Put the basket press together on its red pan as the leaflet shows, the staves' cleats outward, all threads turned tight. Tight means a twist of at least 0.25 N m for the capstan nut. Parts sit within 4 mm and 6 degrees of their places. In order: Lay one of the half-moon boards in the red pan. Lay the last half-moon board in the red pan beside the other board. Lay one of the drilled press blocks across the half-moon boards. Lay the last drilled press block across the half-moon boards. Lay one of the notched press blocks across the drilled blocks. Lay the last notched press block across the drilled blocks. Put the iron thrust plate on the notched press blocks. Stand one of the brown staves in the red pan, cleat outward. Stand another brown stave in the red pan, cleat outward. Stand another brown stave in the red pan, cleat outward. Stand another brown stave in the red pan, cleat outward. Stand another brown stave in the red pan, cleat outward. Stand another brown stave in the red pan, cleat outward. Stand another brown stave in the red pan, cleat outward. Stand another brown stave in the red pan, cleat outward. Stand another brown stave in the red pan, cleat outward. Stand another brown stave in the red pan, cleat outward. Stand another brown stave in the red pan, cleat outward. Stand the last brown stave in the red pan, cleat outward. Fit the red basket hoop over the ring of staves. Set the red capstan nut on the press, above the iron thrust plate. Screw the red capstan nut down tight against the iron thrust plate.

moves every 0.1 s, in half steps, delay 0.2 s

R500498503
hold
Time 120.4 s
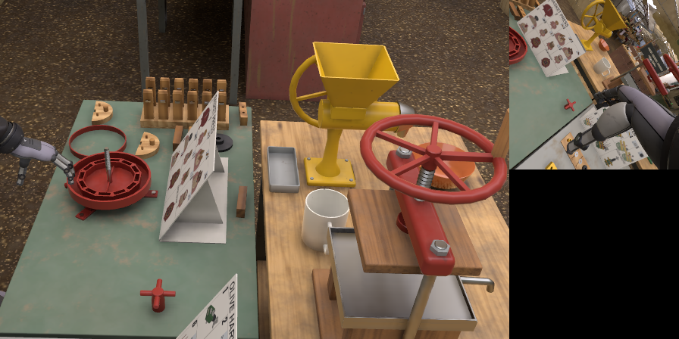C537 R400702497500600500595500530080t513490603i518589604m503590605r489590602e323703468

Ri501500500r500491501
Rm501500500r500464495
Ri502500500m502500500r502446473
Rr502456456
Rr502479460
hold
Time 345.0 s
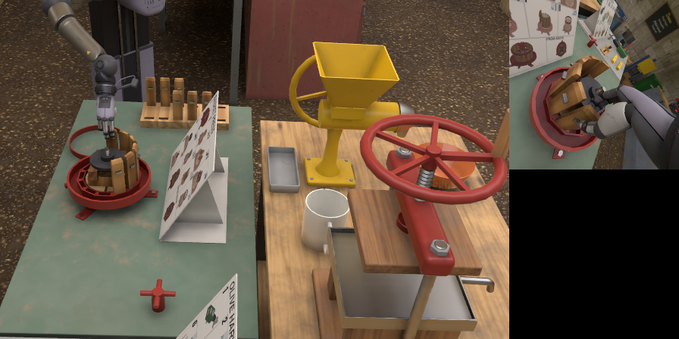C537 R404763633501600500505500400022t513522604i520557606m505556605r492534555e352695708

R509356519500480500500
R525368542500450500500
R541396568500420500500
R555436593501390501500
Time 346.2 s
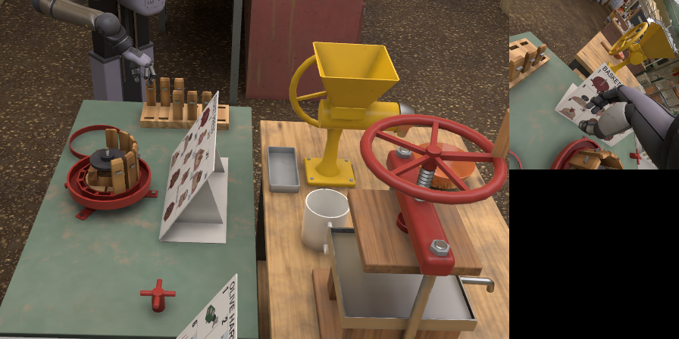C537 R428737672499600499600501502023t513521604i520557606m505557605r492534555e345693712

R573546639503360500500
R562558633503360500500
R552572626503362500500e625502467
R540586615503368500500e621518476
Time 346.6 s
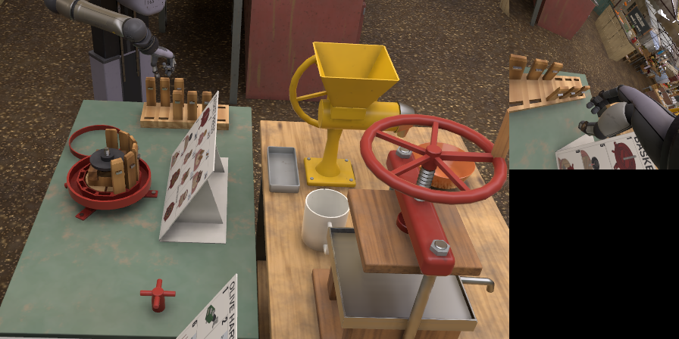C537 R440743694499600499568501573024t513521604i520558606m505557605r492534555e360689705

R529594600501380499500
R518598573501412499500
R511590544501446499500
R503562521
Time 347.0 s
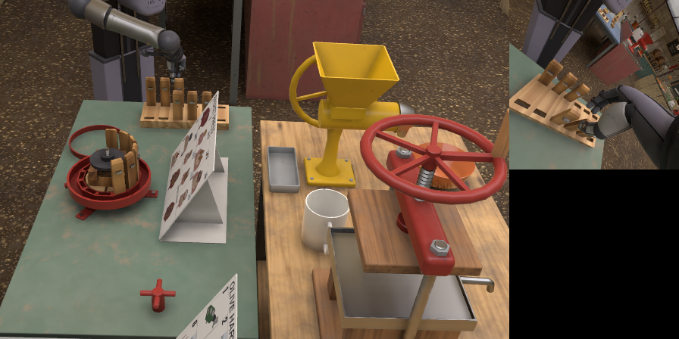C537 R446758711500600499506501600024t513521604i520558606m505557605r492534555e379692702

R500532508500490500500
R500510503
hold
hold
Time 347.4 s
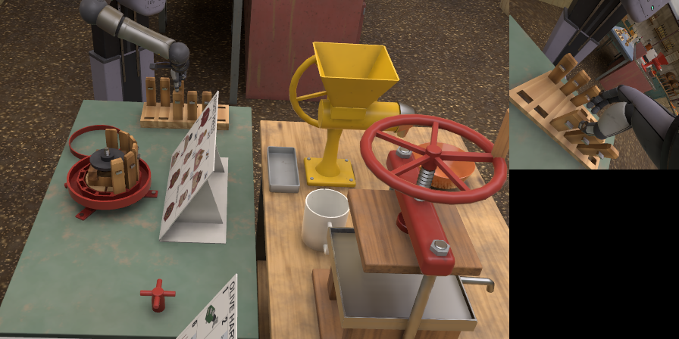C537 R446766713500600500495500600024t513521604i520558606m505557605r492534555e384695702

hold
R500514503t500502499i500497499m500499499
R500528503r500500499
R500540503t500501500m500499500r500500501
R501540501t500501500r500500499
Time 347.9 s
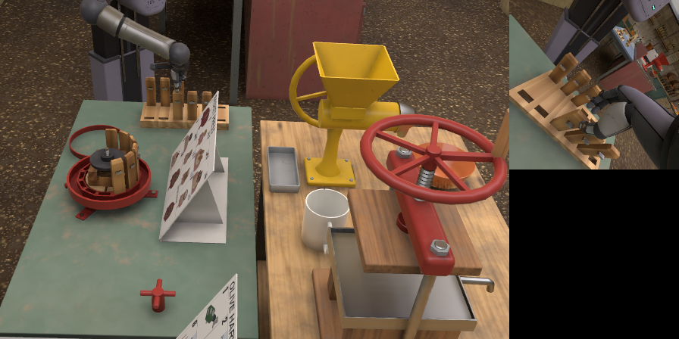C537 R446767713500600500495500600022t513522604i520556605m505557605r492534555e384696702

R500530500
hold
Rr500500499
R500500503t500501500i500498500m500497500r500500501
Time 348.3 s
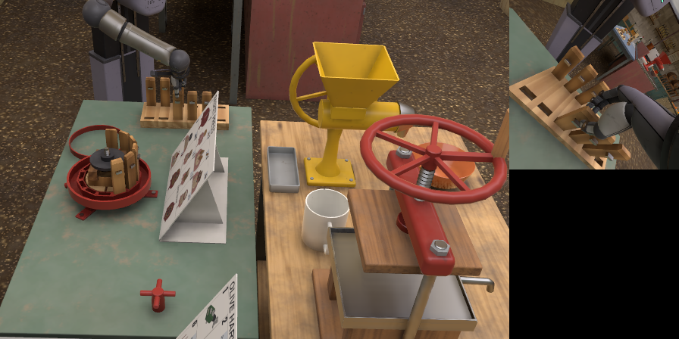C537 R447773713500600500495500600020t513523604i520555605m505556605r492534554e386698702

Rt500503500i500497500m500495500
Rt500503501i500497501m500495500
Ri500496501m500495500
Rt500503500i500496500m500495500
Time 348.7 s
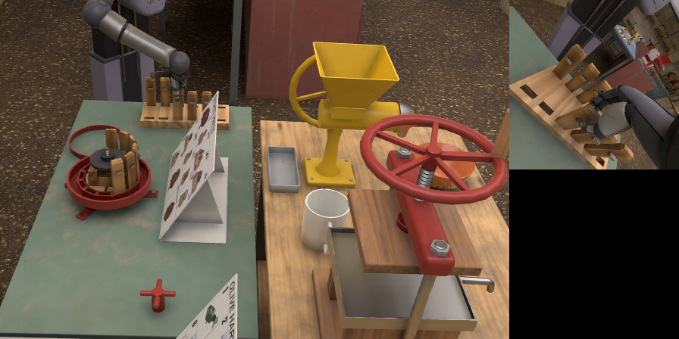C537 R446774713500600500495500600015t513525604i520553605m505553605r492534555e386698702

Rt500505500i500493500m500495500
Rt500505500i500493500m500495500
Rt500501499i500498499m500499499
Rt500503499m500499499
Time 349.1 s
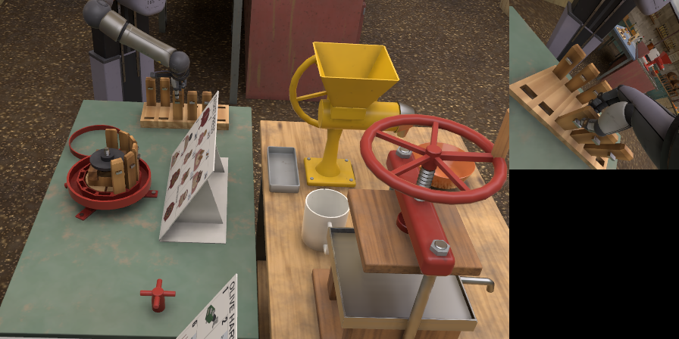C537 R446774713500600500495500600009t513526605i520548606m505548606r492534555e386698702

Rr500500499
hold
Rr500500498
hold
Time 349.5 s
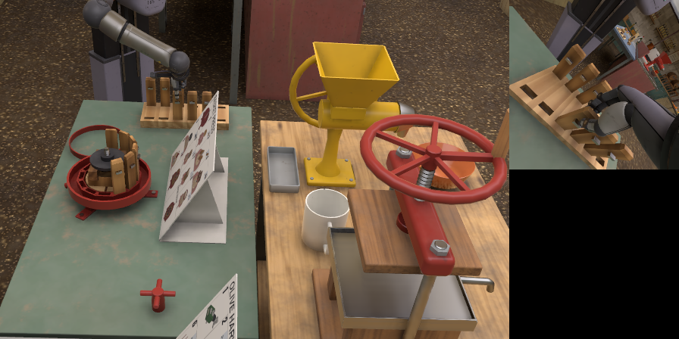C537 R446774713500600500495500600009t513526605i520548605m505548605r492534555e386698702

hold
R500492503
R500484503
R500472503
R500462503
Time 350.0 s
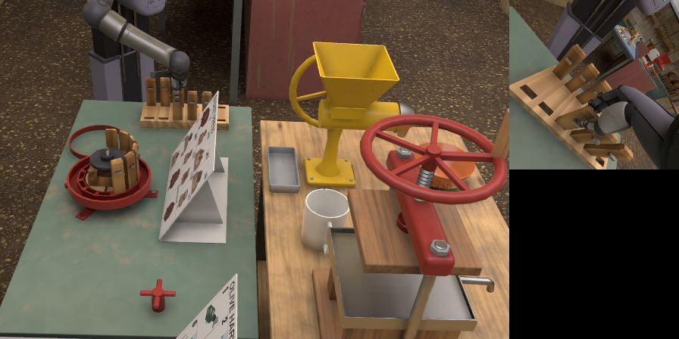C537 R446773713500600500495500600009t513526605i520548605m505548605r492534553e386698702

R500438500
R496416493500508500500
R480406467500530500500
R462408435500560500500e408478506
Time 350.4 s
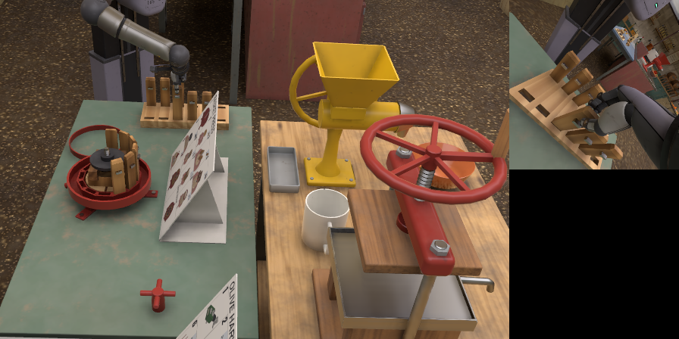C537 R446765712500600500496500600009t513526605i520548605m505548606r492534553e383694702

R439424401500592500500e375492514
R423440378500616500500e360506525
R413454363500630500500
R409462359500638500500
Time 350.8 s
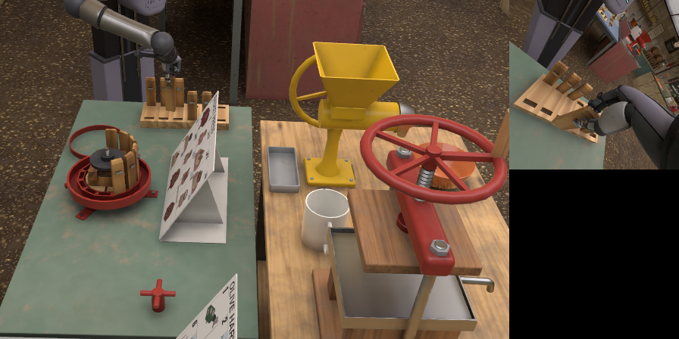C537 R440752701500600499530500595009t513526605i520548605m505548606r492534553e372691703

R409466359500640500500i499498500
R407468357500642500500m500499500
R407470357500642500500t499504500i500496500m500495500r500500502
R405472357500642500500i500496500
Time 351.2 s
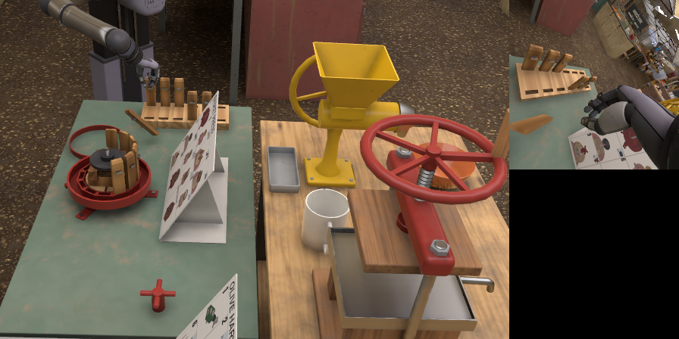C537 R423746675500600500593500537005t513529604i520547605m505547605r492534553e346694711

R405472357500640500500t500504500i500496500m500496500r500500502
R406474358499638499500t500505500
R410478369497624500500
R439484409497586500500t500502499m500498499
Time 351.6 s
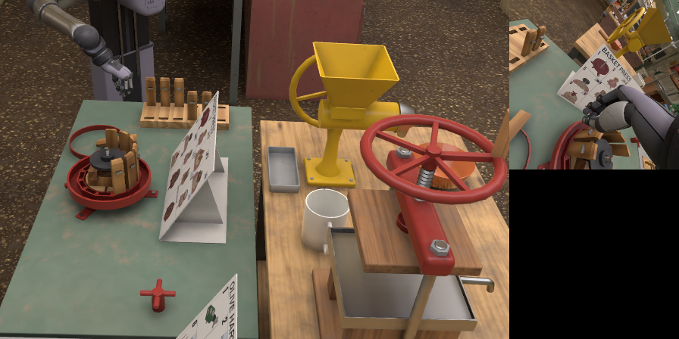C537 R407741652500600501591500460000t513533604i520543605m505542605r492534555e338698716

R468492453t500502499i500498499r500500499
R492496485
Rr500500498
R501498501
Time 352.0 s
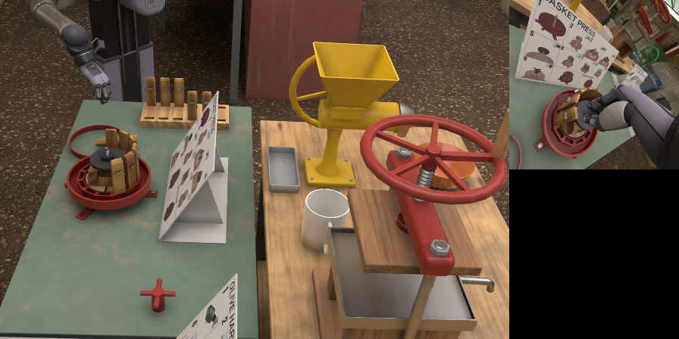C537 R399740640501600500570500429000t512534604i520542605m505542605r492534555e338698716

R501498501500500500500
Rt500499500i500504501m500498499
Rt500487503i501516504m499492490
Rt500474503i499532503m498489475r500500501
Rt500464500i494539499m500495463r500500502
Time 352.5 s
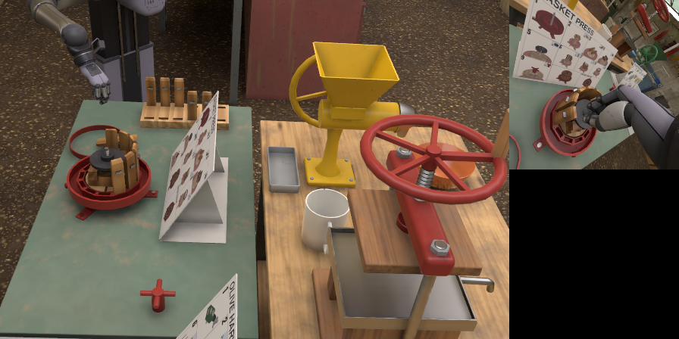C537 R398740640501600500570500429000t512534604i520542605m506542605r492534553e338698716

Rt501471497i495530496m501502471
Rt500478496i494518496
Ri496509497
Rm500501497
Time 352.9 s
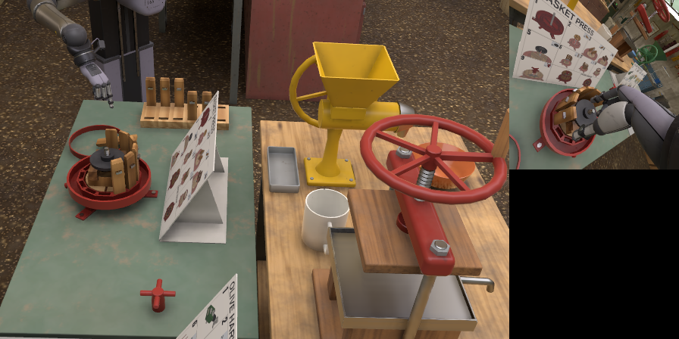C537 R399740640501600500570500429047t513498606i516583606m505534567r492534555e338698716

Rm500501497
Rt500504501i499498501
R500488506i500496501
R498478510t500507501i500493501
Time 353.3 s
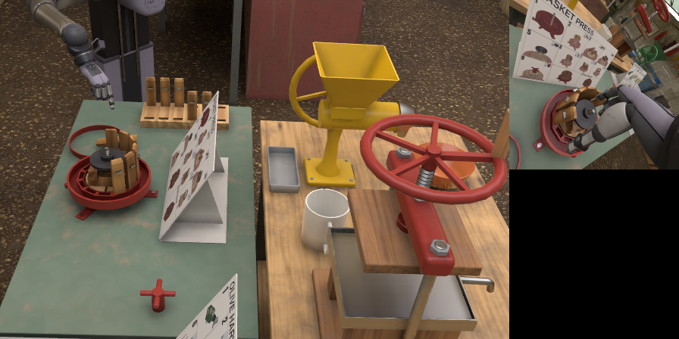C537 R399740640501600500570500429060t512490603i513589604m505536563r492534555e338698716

R493496528500502500500t500507501i500493501
R487528548499504501500t500508500i500494500
R479568568496514504500t500504500i500494500
R472596582494526508500t500505500i500495500
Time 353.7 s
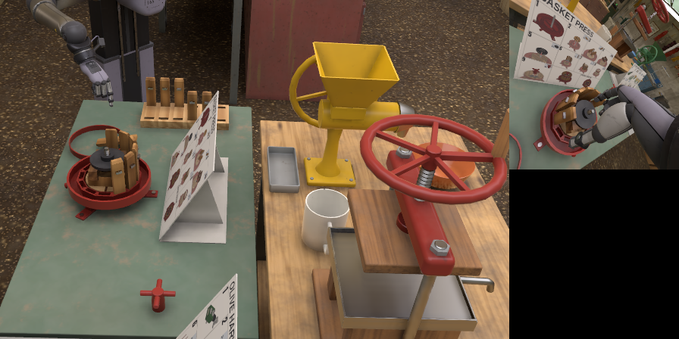C537 R398738642501600500570500428048t512498605i513581605m505536562r492534555e336699718

R470614592491550514500t500504500i500494500
R472620596489572521500t500504500i500494500
R476620595488586525500t500503500
R476618590486590526500t500503500
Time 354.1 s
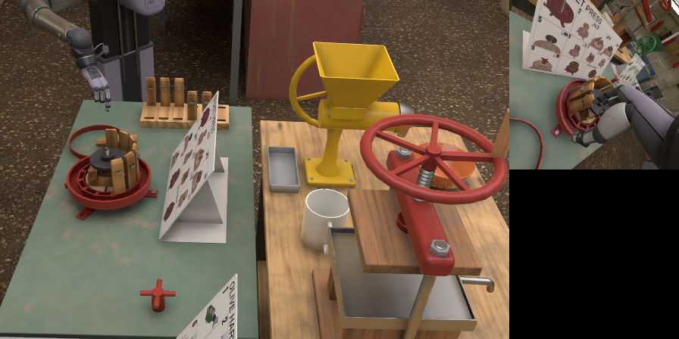C537 R393754655494600497556501417039t512504605i513574605m505536562r492534555e327706727

R475620582489580524500t500503500
R471622575491566519500t501500500i500497500m500500499
R475618558495544513500t500499500i500500501m500501500
R483610537497526508500t500501500i500501500m500500501
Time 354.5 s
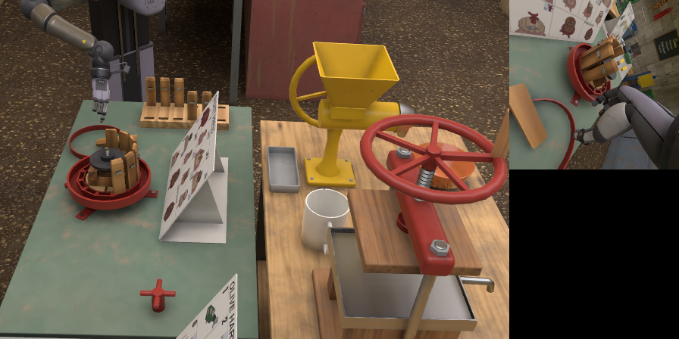C537 R388775670479598498511501401034t512507605i513571605m505536562r492534555e331704723

R492580518i500501500m500500501
R498546507
hold
hold
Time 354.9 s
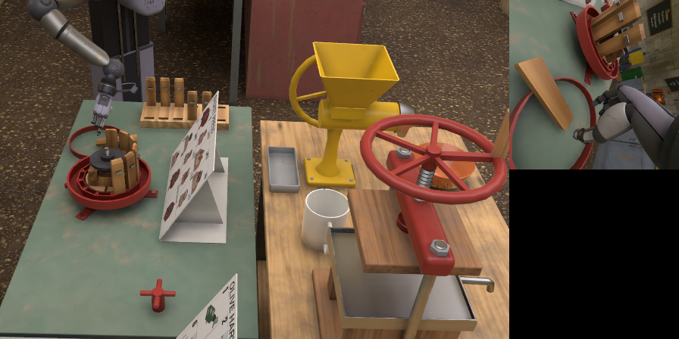C537 R386791676474597500496499400033t513507605i513570605m505537563r492534555e341701714

hold
hold
R501498501
hold
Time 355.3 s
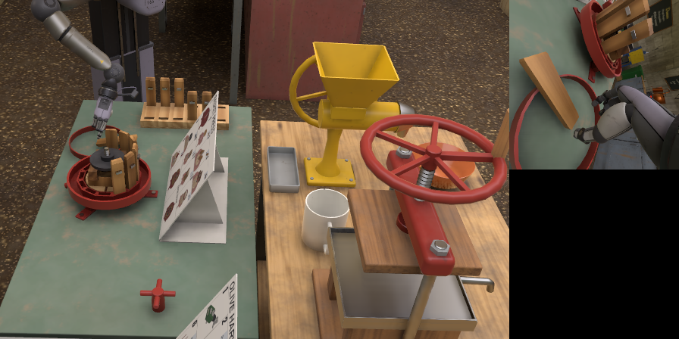C537 R386793676474597500496499400033t513508605i513570605m505537563r492534555e342701714

R501502501
R503516503499500501500
R504528504498498504500t500501500i500498500
R504534504497498506500t500504500i500496500m500500498r500500499
R503534506t500501500i500499500m500500499r500500501
R501530504t500505500i500496500m500500499r500500499
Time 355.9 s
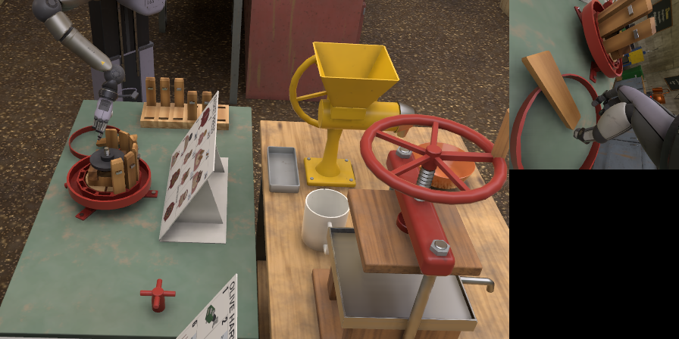C537 R386796676473596500496499400032t513508605i513570605m505537563r492534555e346701711

R501528504t500501500i500499500m500500501r500500501
R501526501t500504500i500495500m500500499r500500499
R501522501t500499500i500501500m500500501r500500501
R501514501
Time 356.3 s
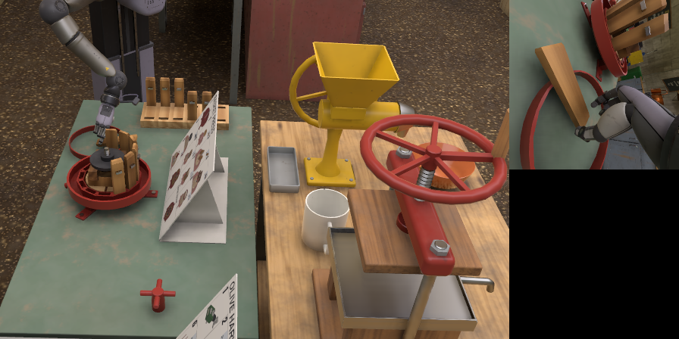C537 R386801677472596499497498400027t513512605i513566605m505537562r492534555e351701708

hold
hold
Rt500505500i500495500
hold
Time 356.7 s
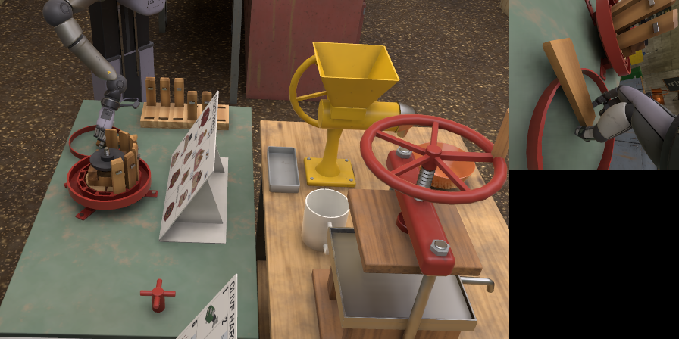C537 R386803677472596499497498400028t513511605i513567605m505537562r492534556e353702708

Rt500505500i500495500
Rt500505500i500494500
Rt500504500
Rt500505500i500497500
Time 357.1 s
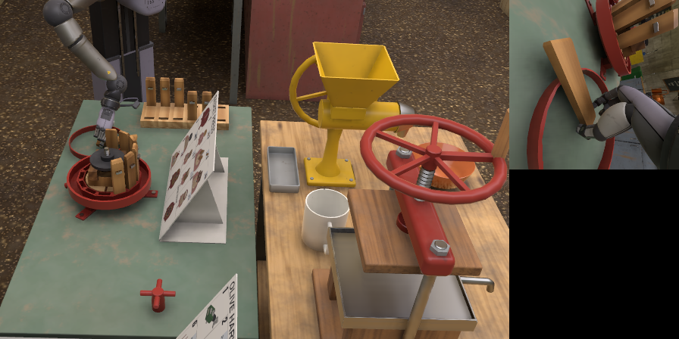C537 R386803677472596499497498400021t513516605i513562606m505537562r492534556e353702708

Rt500504499i500496499m500500499r500500499
Ri501495499m500500498r500500498
Rt500506499i501493499m500500497r500500497
hold
Ri500494499m500500497r500500498
hold
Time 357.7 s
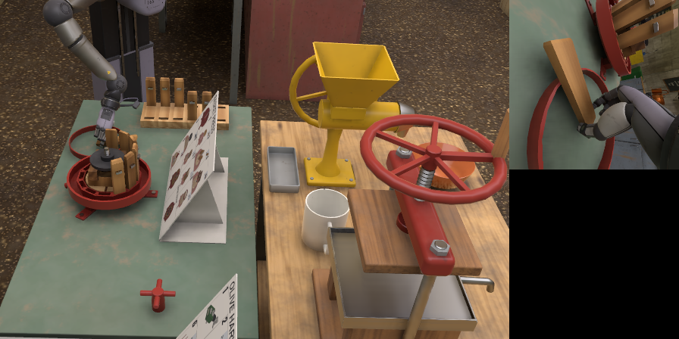C537 R386803677472596499497498400018t513517605i513560606m505537559r492534553e353702708

hold
R506476500499500496500r500501499
R508452500500500492500
R515434502499500487500
R520430504501500486500
R527432503501500486500
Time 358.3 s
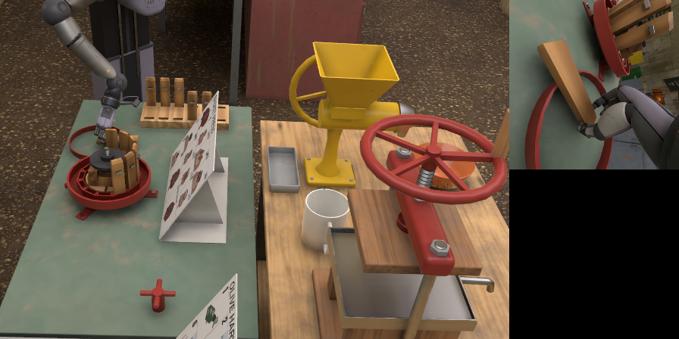C537 R387799677474597499497498400018t513517605i512560606m505537558r492535551e347701711

R535434500501500486500
R541438500501500486500
R547442501501500486500
R551446499501500486500
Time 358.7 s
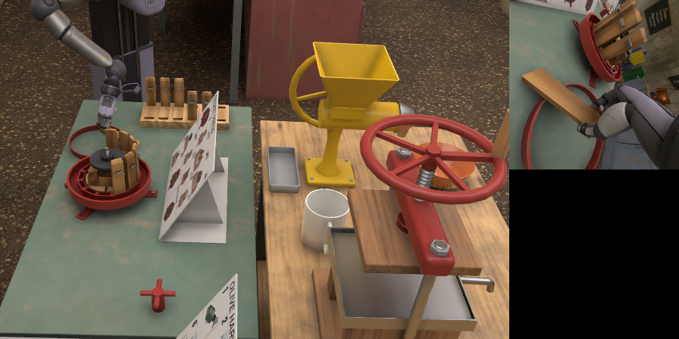C537 R391788677482598499496498400018t513517605i512560606m505537558r492535551e339701716

R557452500502500487500
R561458499502500487500
R565464500501500486500
R568470500501500486500
